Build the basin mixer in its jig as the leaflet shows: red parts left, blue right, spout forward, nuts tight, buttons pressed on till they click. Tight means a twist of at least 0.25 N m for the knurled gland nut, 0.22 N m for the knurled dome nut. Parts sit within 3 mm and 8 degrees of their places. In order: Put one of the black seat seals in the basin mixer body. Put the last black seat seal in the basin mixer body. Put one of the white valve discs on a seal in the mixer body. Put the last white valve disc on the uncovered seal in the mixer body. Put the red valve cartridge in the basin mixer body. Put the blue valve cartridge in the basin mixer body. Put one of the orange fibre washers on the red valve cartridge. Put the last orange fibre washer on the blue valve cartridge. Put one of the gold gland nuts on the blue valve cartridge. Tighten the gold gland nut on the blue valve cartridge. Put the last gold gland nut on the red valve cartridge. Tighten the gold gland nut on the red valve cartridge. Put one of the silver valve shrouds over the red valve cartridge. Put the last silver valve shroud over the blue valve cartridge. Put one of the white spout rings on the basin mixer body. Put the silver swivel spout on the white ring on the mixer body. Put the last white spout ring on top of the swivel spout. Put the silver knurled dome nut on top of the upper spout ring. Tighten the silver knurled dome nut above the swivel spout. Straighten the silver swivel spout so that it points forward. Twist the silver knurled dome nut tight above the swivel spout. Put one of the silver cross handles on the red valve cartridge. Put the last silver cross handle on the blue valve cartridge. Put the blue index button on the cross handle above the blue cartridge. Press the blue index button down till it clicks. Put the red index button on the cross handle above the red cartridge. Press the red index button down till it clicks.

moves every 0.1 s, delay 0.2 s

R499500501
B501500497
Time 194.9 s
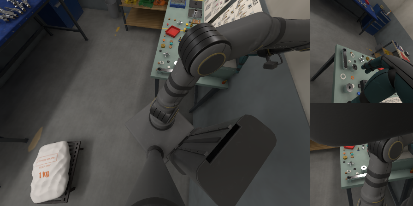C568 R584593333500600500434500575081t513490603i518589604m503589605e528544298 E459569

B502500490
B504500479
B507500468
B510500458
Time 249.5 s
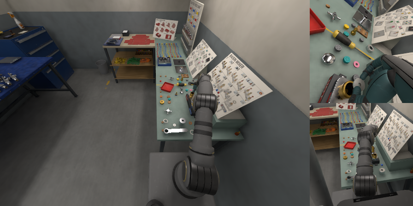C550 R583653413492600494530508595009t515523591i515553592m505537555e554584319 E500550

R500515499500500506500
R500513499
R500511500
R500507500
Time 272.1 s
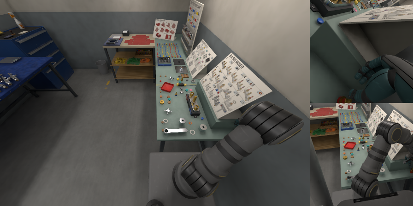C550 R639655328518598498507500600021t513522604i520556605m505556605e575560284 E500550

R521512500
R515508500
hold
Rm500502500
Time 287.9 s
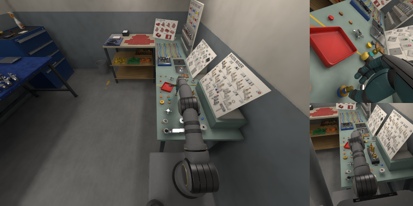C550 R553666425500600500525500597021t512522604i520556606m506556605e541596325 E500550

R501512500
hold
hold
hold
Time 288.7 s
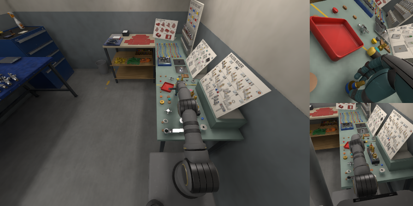C550 R553672425500600500525500597017t512525604i521553606m506554605e541600325 E500550

Rt500504500m500495500
Rt501503499m500499500
Rt501507498i500496499m499498499
Rt501508497i499495499m499498498
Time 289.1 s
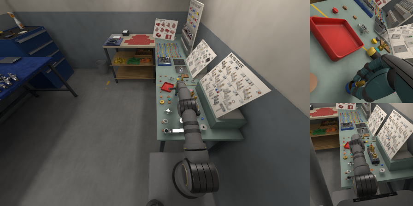C550 R553672425500600500525500597008t513529604i520549605m506550605e541600325 E500550

Rt500506498i499496499m500498499
hold
hold
R501496500t501504499
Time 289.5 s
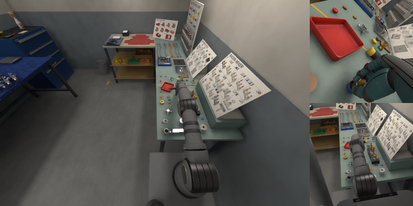C550 R553672425500600500525500597005t512531604i520548605m505549604e541600325 E500550

R501491500
R500487500
R500485499
R500483499
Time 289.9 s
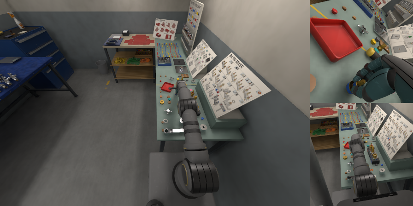C550 R553670425500600500525500597006t513530604i520548605m506549604e541598325 E500550

R501482499
R501486500
R500492500
hold
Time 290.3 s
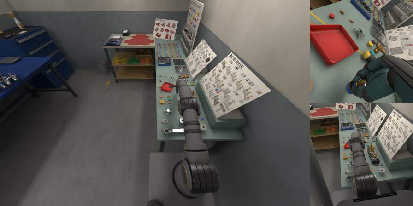C550 R553665425500600500525500597006t513530604i520548605m506549604e541595324 E500550

hold
hold
R504489495
R508478488
R517467474500501501500
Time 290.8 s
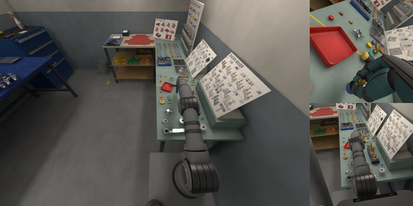C550 R553664425500600500525500597006t513530604i520548605m506549604e541594324 E500550

R525463461
R531464451500502501500t501506498i499495498m500497499
R533468445500502501500t501507498
R535473442500502502500t501508498i499495498
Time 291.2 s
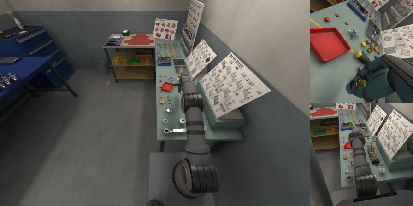C550 R558654417499600501525499597006t513530604i520548605m506549604e543577316 E500550

R537477440
R538481439500501502500
R537485440500501501500
R535492443501502501500
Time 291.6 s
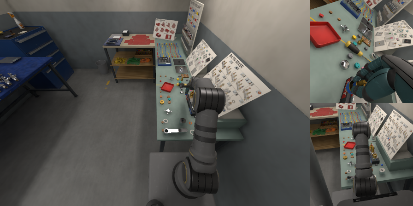C550 R570645398498600502527499596005t512531604i519548605m506549605e549561302 E500550

R532499449
R524508462500501501500
R516513475
R508511488t500505498
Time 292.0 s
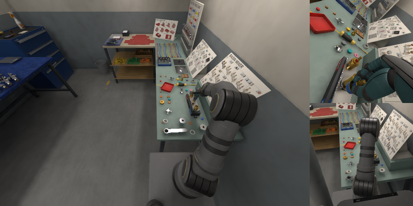C550 R581643380497600503529498596005t512531604i519548605m506549605e556554290 E500550

R504506495t500504499i500496499m499499499
hold
Ri500497499
Rt501506498i499496499m500498499
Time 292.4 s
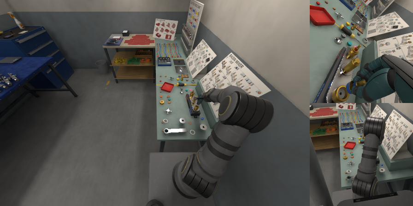C550 R584646375496600503529498596005t512530604i520547605m505549604e558554289 E500550

hold
R499504500
R498512498500501498500
R497518498500501497500
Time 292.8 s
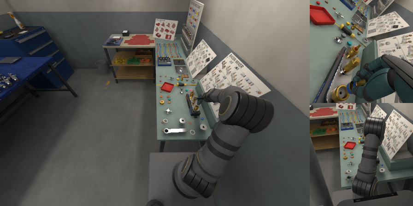C550 R584646375496600503529498596005t512531604i520547605m505549604e558554289 E500550

R498519498
R499517499
R500513500
R501509500
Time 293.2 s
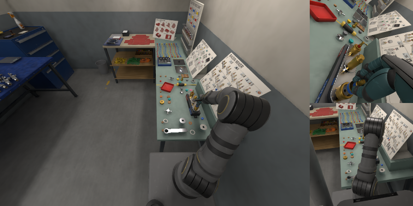C550 R583652375499600503530498595005t512531604i520547605m505549604e558556291 E500550

R500505501
hold
hold
hold
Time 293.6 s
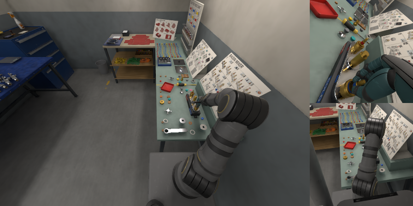C550 R583655375499600503530498595005t512531604i520547605m505549604e559557292 E500550

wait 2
Rt501502499i499498499m500499500
Rt501500500i500499500m500499500
Rt500499500i500501500m500501500
Rt500499500i500502500m500502500
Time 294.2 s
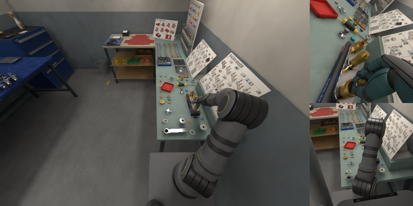C550 R583655375499600503530497595006t512530604i520547605m505549604e559557292 E500550

Rt500498500i500503500m500503500
Rt500497500i500503500m500503500
Ri500504500
Rt500497500i500504500
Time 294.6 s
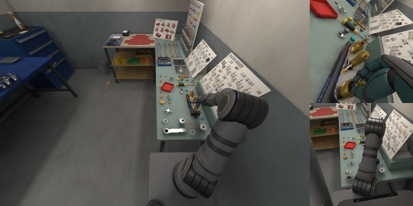C550 R583655375499600503530497595010t512528604i520550605m505552604e559557292 E500550

Rt501498500m500501500
Ri500502500
R500497500m500501500
R500493500
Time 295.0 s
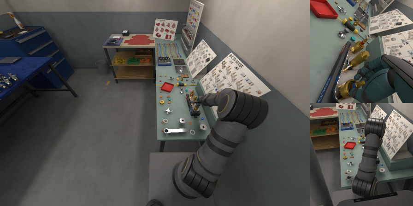C550 R583655375499600503530497595016t512525604i520554605m505553604e559557292 E500550

R500486500
R501480500
R501475500m500501500
R501473500
